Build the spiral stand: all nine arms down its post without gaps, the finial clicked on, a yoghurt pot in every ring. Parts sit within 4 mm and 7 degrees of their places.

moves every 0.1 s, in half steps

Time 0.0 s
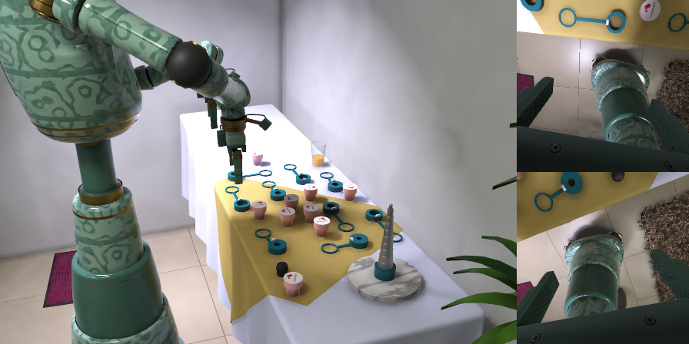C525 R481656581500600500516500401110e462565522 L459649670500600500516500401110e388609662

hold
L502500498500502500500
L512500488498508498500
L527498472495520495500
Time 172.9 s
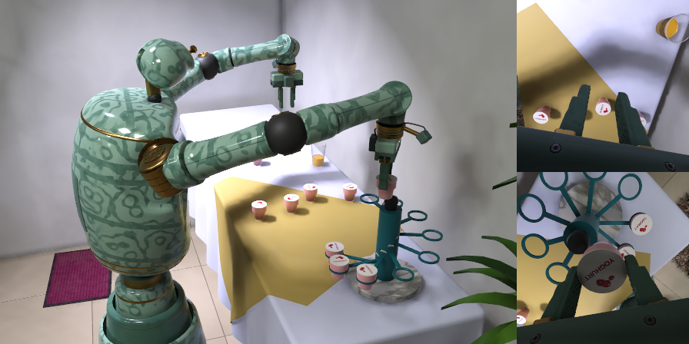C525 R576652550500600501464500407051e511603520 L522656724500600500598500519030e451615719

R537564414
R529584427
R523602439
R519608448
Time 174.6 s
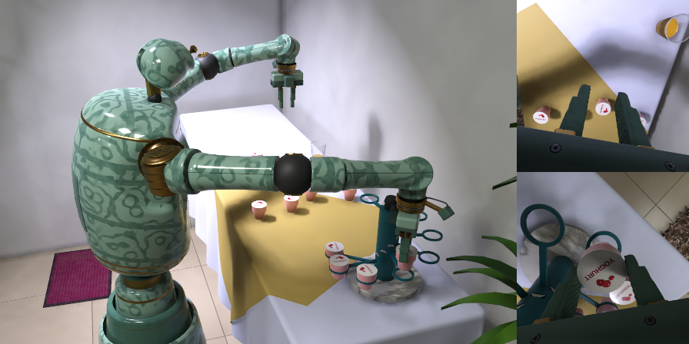C525 R585688529500600500464500407051e515624513 L522657724500600500598500519030e451615719

hold
R496508499
R495518497
R495530497
R498538498
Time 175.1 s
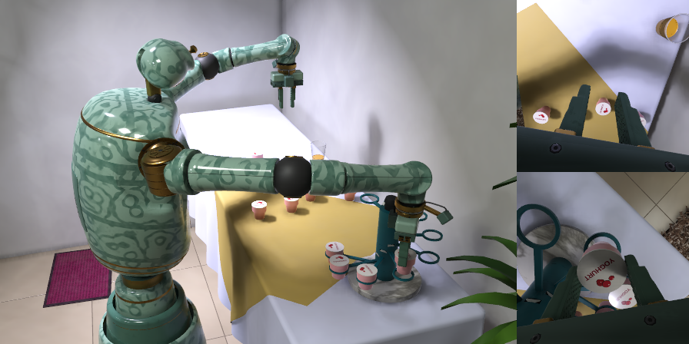C525 R585691528500600500464500407051e515625512 L522656724500600500598500519030e451615719

R498540500502498500500
R498534500
R498524500
R498512500
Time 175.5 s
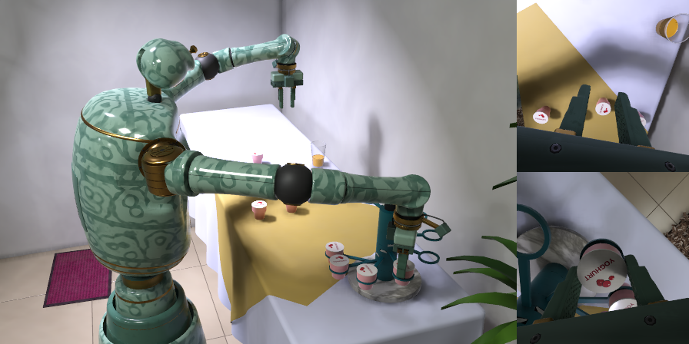C525 R584699528500600501465501406051e515630512 L522656724500600500598500519030e451615719

R500504500
hold
hold
R498500500500500500515
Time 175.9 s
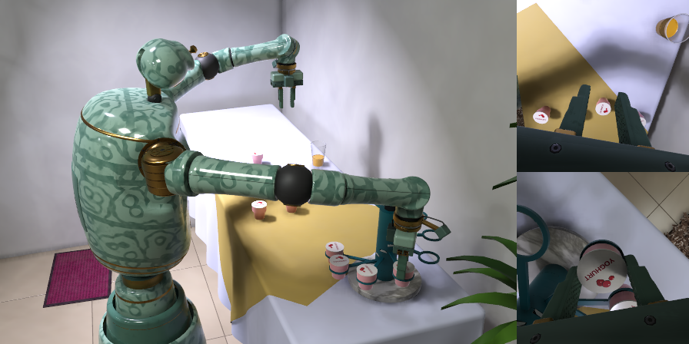C525 R585700528500600501465501406051e515630513 L522656724500600500598500519030e451615719

hold
hold
R500498500
R500496500
R500488500
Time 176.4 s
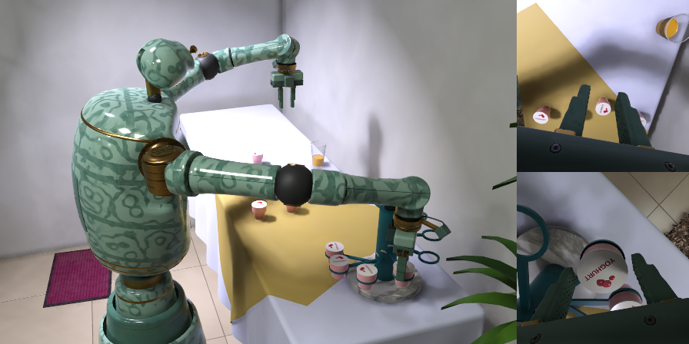C525 R585699528500600501465501406066e515630513 L522657724500600500598500519030e451615719

R498476500
R494454503
R489434508
R477414521
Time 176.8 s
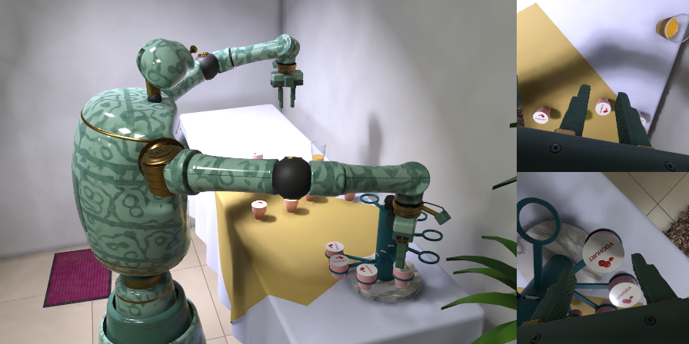C525 R583689530500600501465501406066e514625511 L522657724500600500598500519030e451615719

R464402535500498500500
R452398548500496500500
R443404556500494500500
R435428565
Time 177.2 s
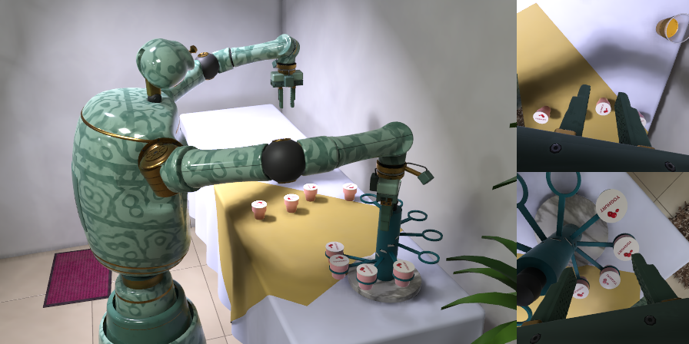C525 R573668540501600501468501405066e510612506 L522657724500600500598500519030e451615719

R428460573500494502500
R422500580500494502500
R415528587500492502500
R413544590500492502500
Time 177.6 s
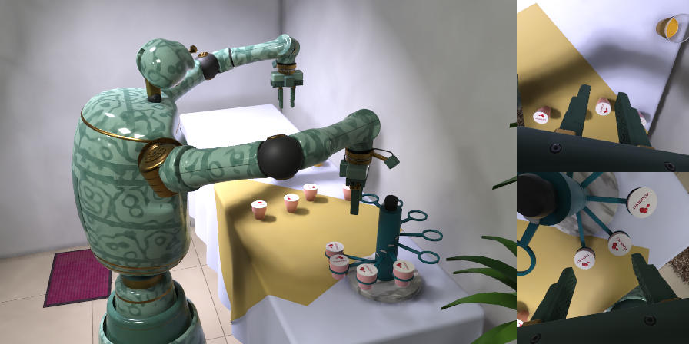C525 R557669558501600500472500404066e508609504 L522657724500600500598500519030e451615719

R414548592500494502500
R412552592500494502500
R410552593502492502500
R412550592502492500500
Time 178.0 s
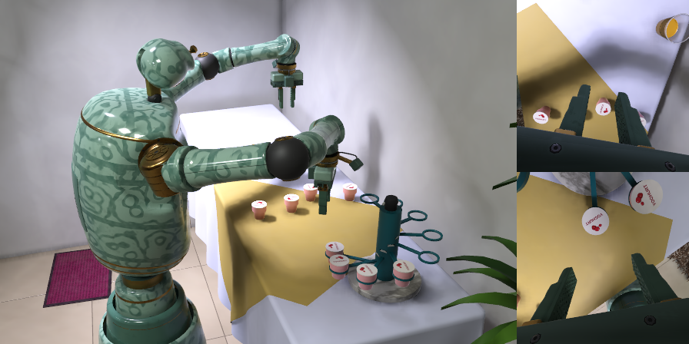C525 R539680577501600500477500403066e512613510 L522657724500600500598500519030e451615719

R412550592502492500500
R410552593502492502500
R411550590502494502500
R412550592502494502500
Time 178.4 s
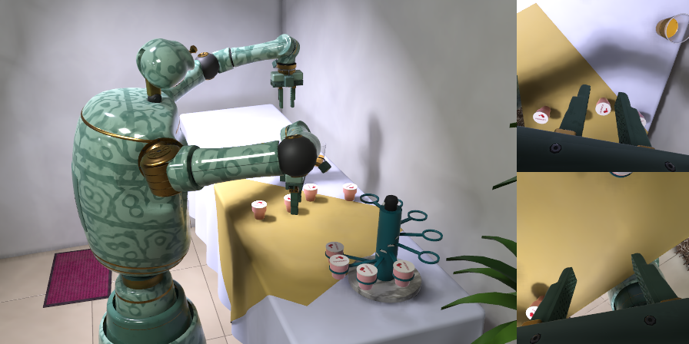C525 R521691597501600500482500402066e517618524 L522656724500600500598500519030e451615719

R412550592502492502500
R414550592502492500500
R414550592502492500500
R416546585500494502500
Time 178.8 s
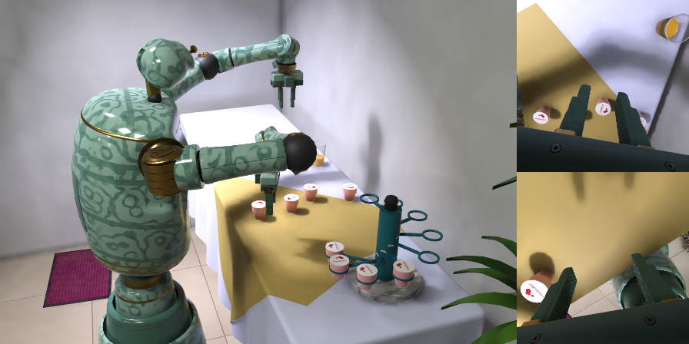C525 R503701616501600500487500401066e520625546 L522657724500600500598500519030e451615719

R425542577500494502500
R444532558
R462520538502496500500
R481510520
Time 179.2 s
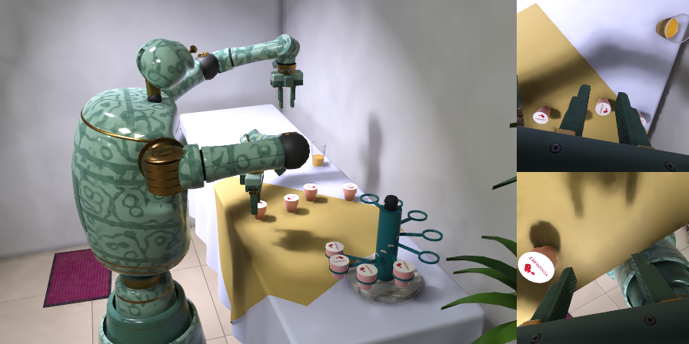C525 R493707627500600500490500400066e517631562 L522657724500600500598500519030e451615719

hold
R498500500
hold
hold
B503499507
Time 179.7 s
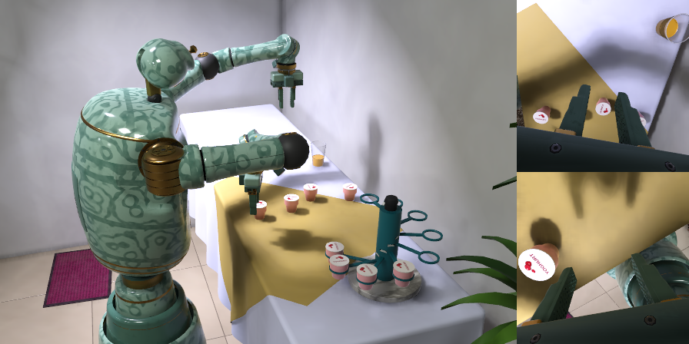C525 R492708627500600500490500400066e517631563 L522656725500600500598500519030e451615719

B507498519
B512497532
B517497542
B519497549
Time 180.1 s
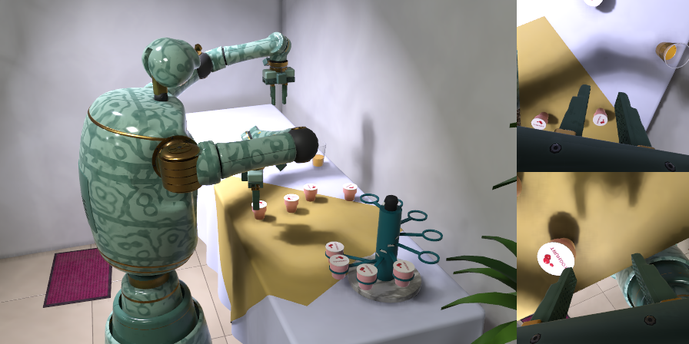C525 R494708636500600500501500400066e523631572 L514656736500600500596500529030e445615723

B520496551
B518496548
B516497542
B512497532
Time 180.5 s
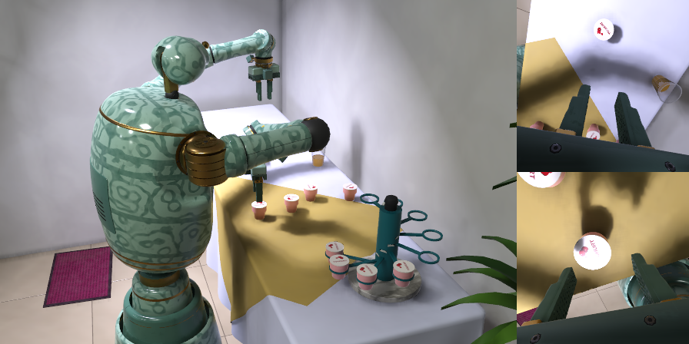C525 R495708649500600500514500401066e533631590 L501657751500600500591500541030e434615728

B508498520
hold
hold
hold
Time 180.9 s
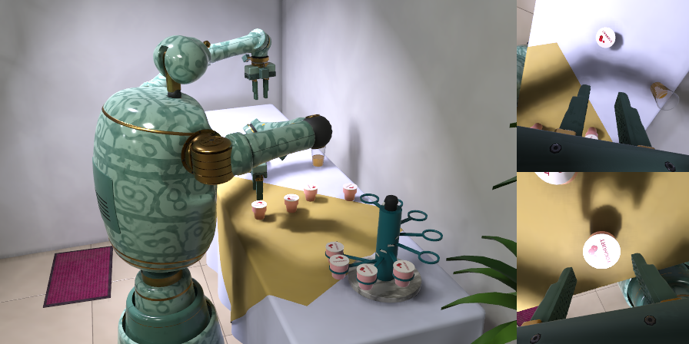C525 R495708651500600500516500401066e535631595 L498656753500600500590500543030e431615729

hold
hold
R500516500
R500536500
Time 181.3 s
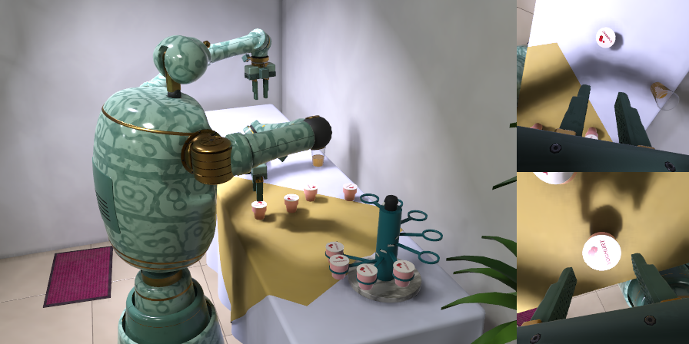C525 R495710651500600500516500401066e535632595 L498656753500600500590500543030e431615729

R500554500
R500560502500500500497
R500544500
R500526498500500500497
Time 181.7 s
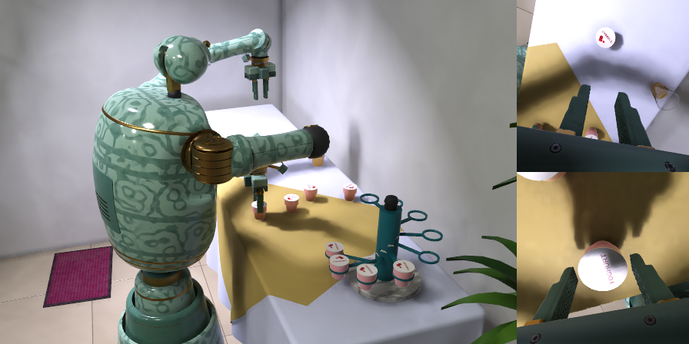C525 R495720651500600500516500401060e534639596 L498657753500600500590500543030e431615729

R498510498
R498502500502500500497
hold
R500498500500500500497
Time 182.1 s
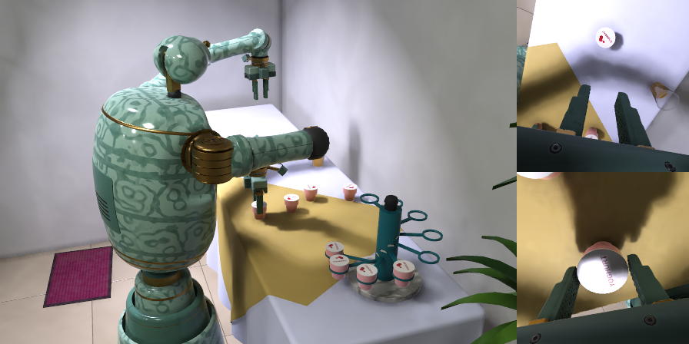C525 R495721651500600500516500401054e534640596 L498657753500600500590500543030e431615729

hold
R500500498500500500497
hold
R500500498500500500497
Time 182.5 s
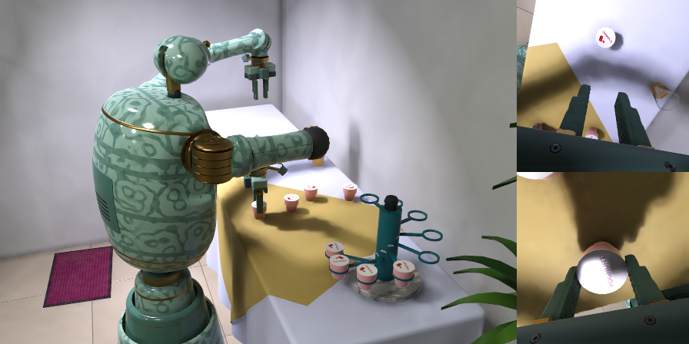C525 R495721651500600500516500401051e534640596 L498657753500600500590500543030e431615729

hold
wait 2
R503486495500502500500
R510468490500504500500
R526448475500510500500
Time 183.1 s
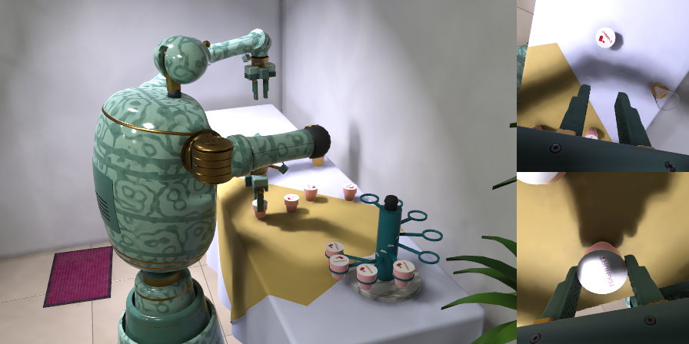C525 R496718650500600500515500401051e535638595 L498657753500600500590500543030e431615729

R540434456500518500500
R559430438500524500500
R573428425498530500500
R578430418498534500500
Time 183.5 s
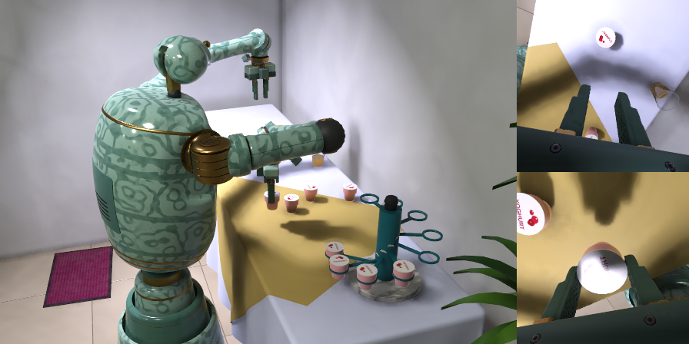C525 R508704638500600501498501400051e543628578 L498657753500600500590500543030e431615729

R580430416498534500500
R580430416500534500500
R580430416498534500500
R580430418498532498500
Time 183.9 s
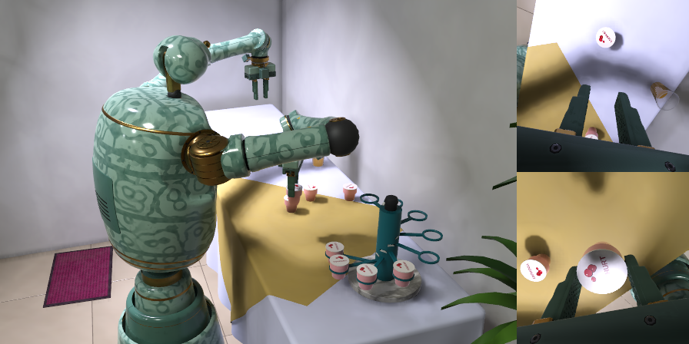C525 R525689620500600501474501404051e546619553 L498657753500600500590500543030e431615729

R580430418498532498500
R580430418498534500500
R582428415498536500500
R582430415498534498500
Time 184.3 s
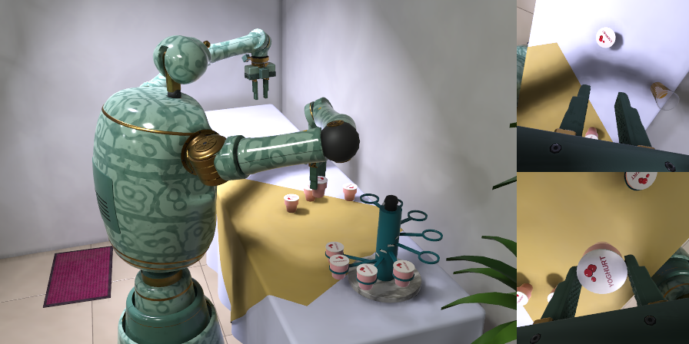C525 R541675603500600501451500413051e541613531 L498657753500600500590500543030e431615729

R582430415498534498500
R580430418498534500500
R580430418498534500500
R582432417498534498500
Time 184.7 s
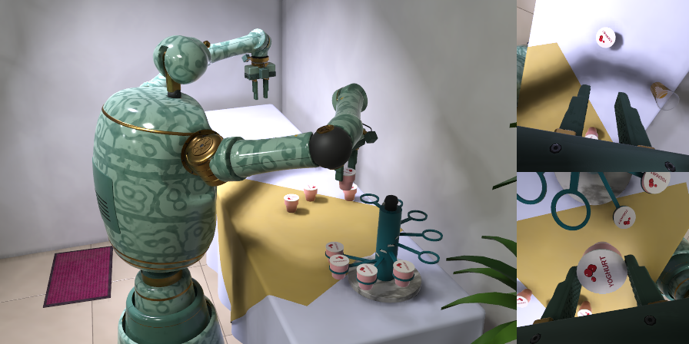C525 R558660585499600501431500427051e535610517 L498657753500600500590500543030e431615729

R584436415498534498500
R585450413500536500500
R588466408500538500500
R590484406498538498500
